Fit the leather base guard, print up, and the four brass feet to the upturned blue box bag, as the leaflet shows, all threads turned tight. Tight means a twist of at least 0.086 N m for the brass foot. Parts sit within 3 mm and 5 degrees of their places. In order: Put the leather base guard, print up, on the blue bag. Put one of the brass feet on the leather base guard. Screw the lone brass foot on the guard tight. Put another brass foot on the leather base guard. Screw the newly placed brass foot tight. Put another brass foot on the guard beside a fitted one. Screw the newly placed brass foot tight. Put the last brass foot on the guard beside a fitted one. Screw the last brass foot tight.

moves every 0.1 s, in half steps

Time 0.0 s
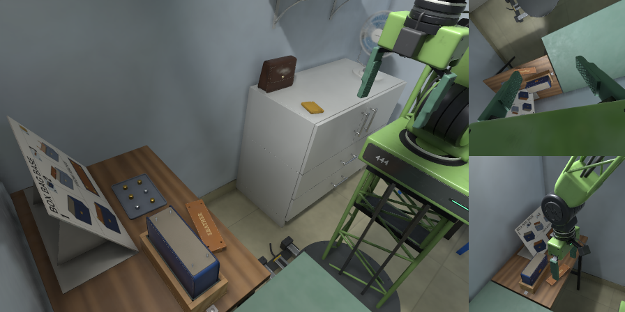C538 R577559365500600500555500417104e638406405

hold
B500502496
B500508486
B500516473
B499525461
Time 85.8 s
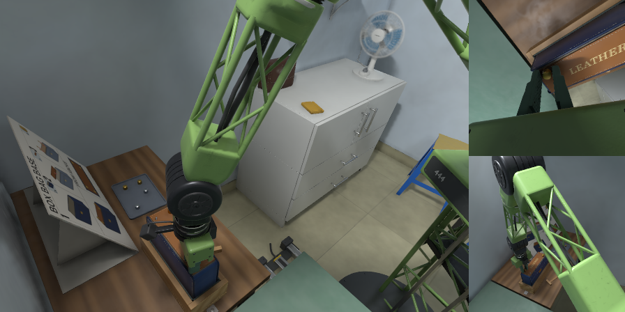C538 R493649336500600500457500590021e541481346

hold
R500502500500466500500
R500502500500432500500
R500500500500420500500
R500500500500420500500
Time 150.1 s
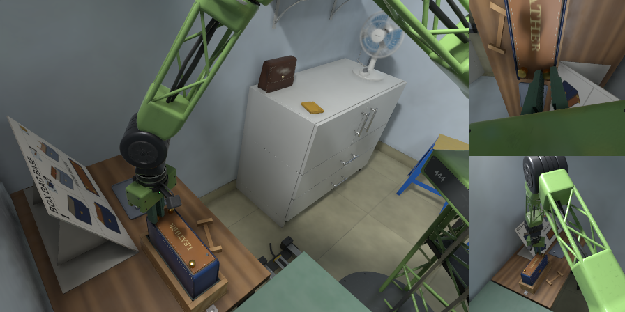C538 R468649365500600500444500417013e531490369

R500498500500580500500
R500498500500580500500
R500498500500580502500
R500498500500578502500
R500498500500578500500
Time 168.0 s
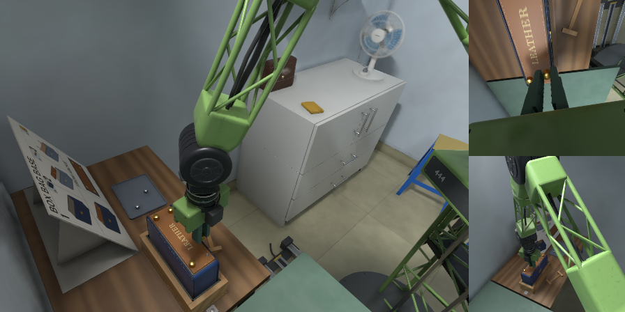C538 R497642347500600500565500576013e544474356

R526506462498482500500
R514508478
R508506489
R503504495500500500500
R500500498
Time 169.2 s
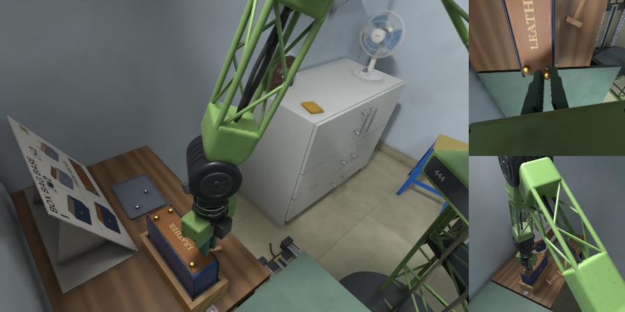C538 R501645342500600500561500580013e544475351

R500510500
R500512500
R500512500
R502510500
R502506500
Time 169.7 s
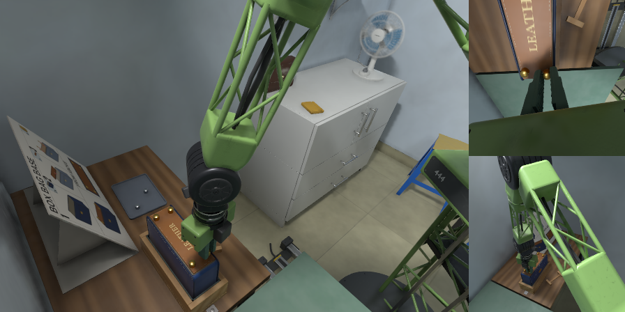C538 R501648342500600500561500580013e543477351

R500506500
R500506500
R500506500
R500504500
R500500500
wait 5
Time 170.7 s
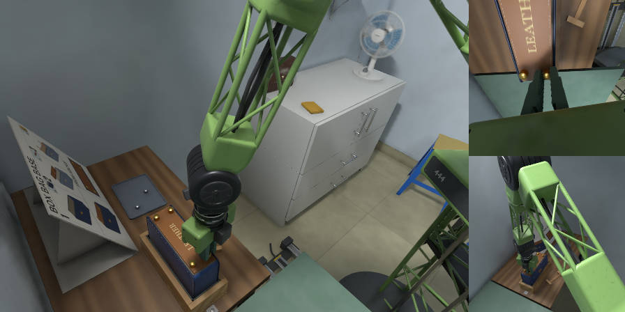C538 R501649342500600500561500580013e542478350

R498500500500534500500
R498502500500568500500
R500502500500578500500
R500502500500580500500
R500502500500580500500
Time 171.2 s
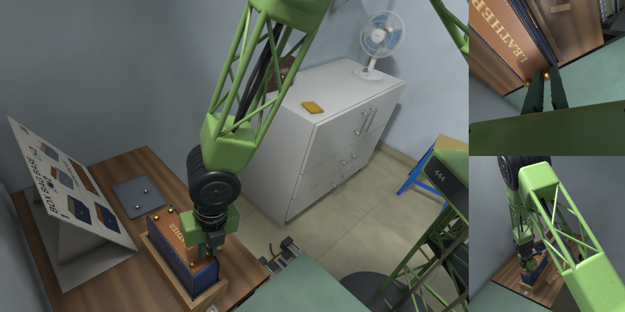C538 R501649342500600500594500535013e542478350

R500502500500580500500
R500502500500580500500
R500502500500580500500
R500502500500580500500
R500502500500580500500
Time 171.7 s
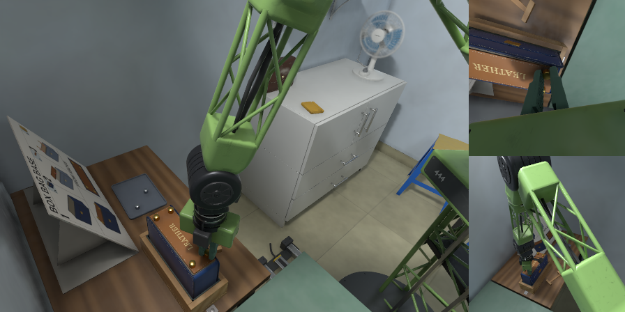C538 R501649342500600500591500459013e542478350

R500502500500580500500
R500502500500580500500
R500502500500580500500
R500502500500580500500
R500502500500580500500
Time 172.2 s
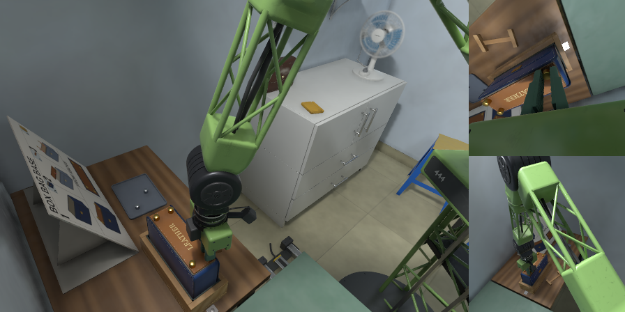C538 R501649342500600500537500407013e542478350

R500502500500580500500
R500502500500580500500
R500500500500580500500
R500500502500580500500
R500500502500580500500
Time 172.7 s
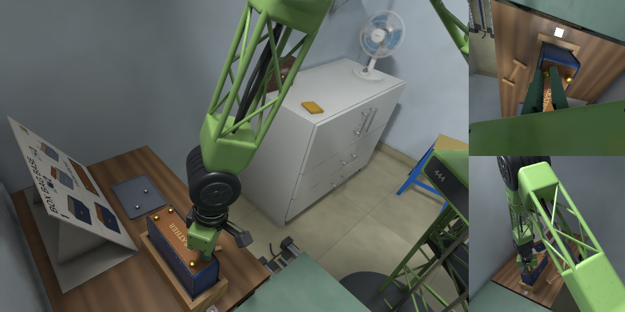C538 R501649342500600500461500408013e542478350

R498500500500580500500
R498500500500580502500
R498500500500580502500
R500500500500580500500
R500500500500580500500
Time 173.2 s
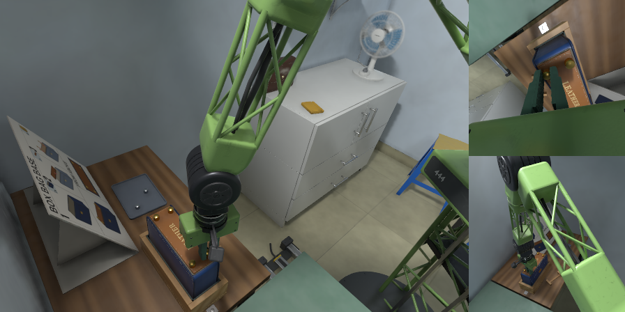C538 R501649342500600500408500461013e542478350

R500500502500580500500
R500500502500578500500
R500500500500578500500
R500500500500580500500
R500500500500580500500
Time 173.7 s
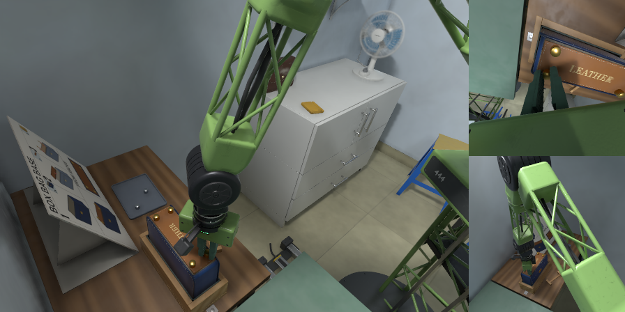C538 R501649342500600500407500536013e542478350

R500500500500580500500
R500500500500580500500
R500500500500580500500
R500500500500570500510
R500500500500540500508
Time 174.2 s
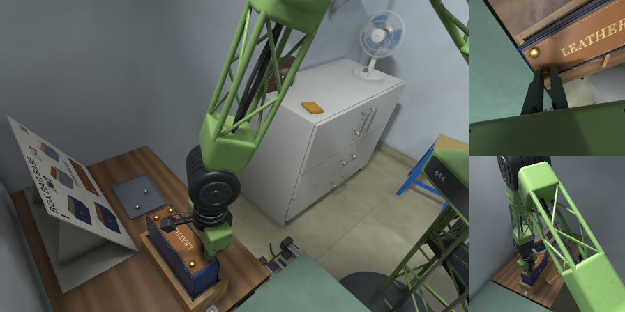C538 R501649342500600500456500590015e542478350

hold
hold
hold
hold
R500500500500464500500
R500500502500430500500
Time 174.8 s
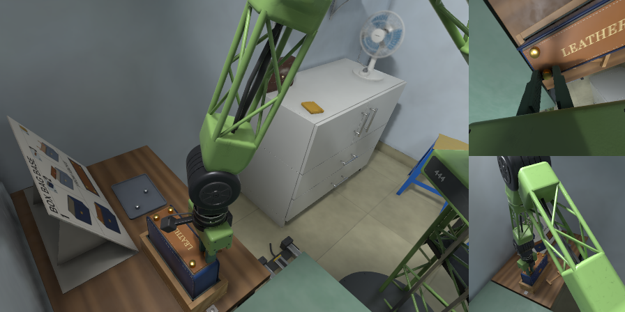C538 R501649342500600500444500583021e542478350

R500500502500420500500
R500500500500420500500
R500500500500420500500
R500500500500420500500
R500500500500420500500
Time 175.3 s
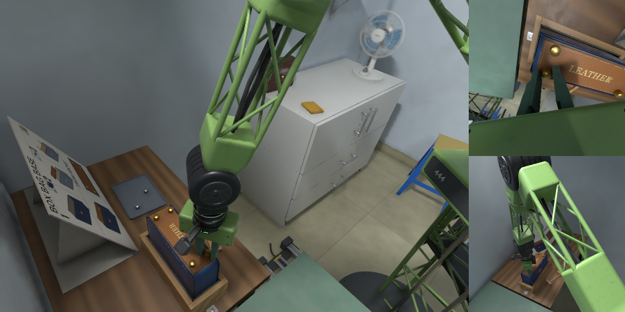C538 R501649342500600500402500520021e542478350

R500500500500420500500
R500500500500420500500
R500500500500420500500
R500500500500420500500
R500500500500420500500
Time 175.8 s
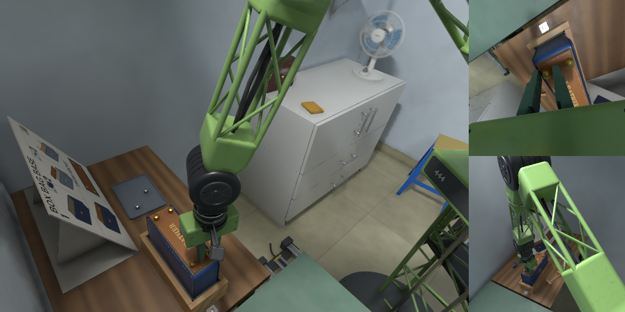C538 R501649342500600500416500446021e542478350

R500500500500420500500
R500500500500420500500
R500500500500420500500
R500500500500418500500
R500500500500418500500
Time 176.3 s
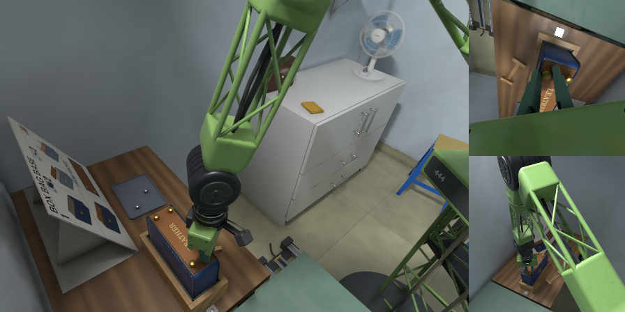C538 R501649342500600500479500402021e542478350

R500500500500420500500
R500500500500420500500
R500500500500420500500
R500500500500420500500
R500500500500420500500
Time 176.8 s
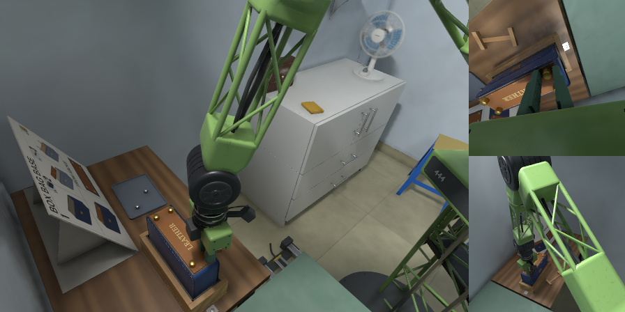C538 R501649342500600500553500415021e542478350

R500500500502420500500
R500500500502420500500
R500500500500420500500
R500500500500420500500
R500500500500420500500
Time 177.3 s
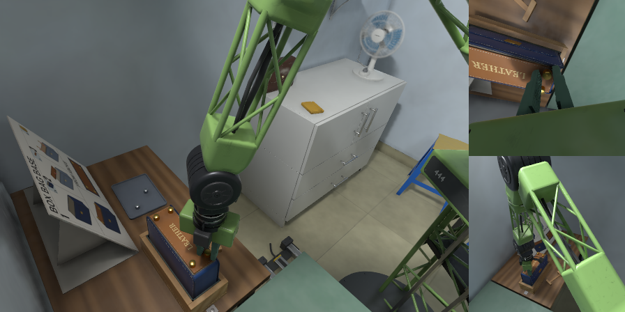C538 R501649342500600500597500477021e542478350

R500500500500420500500
R500500500500420500500
R500500500500420500500
R500500500500418500500
R500500500500418500500
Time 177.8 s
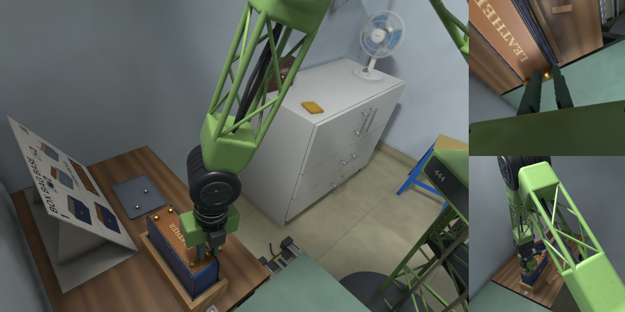C538 R501649342500600500585500553021e542478350

R500500500500420500500
R500500500500420500500
R500500500500420500500
R500500500500420500500
R500500500500420500500
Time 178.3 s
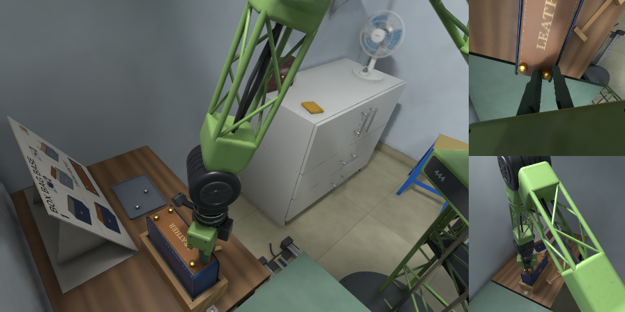C538 R501649342500600500524500597021e542478350

R500500500500438500479
R500500500500468500500
R500500500500490500500
hold
hold
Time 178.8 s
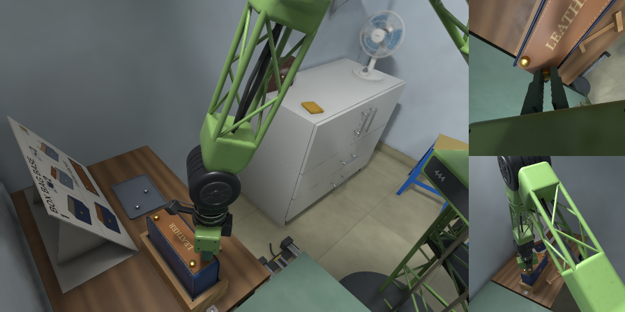C538 R501649342500600500502500600014e542478350

hold
hold
R500498500500534500500
R500498500500570500500
R500498500500580500500
R500498500500580500500
